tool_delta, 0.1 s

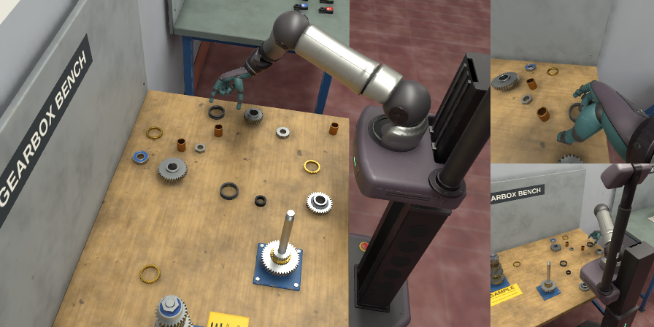R 4 1159 1257, -18 81 -55, -95 0 31, 58, tips 15 -3 124, 14 96 126, 6 44 74, -10 40 66, -22 39 60. Base. Camera 1236, 5 76 65, 100 -6 0

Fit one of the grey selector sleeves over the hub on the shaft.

R459526487495499507499t500500500i500501500m500500500r500500500l500500500
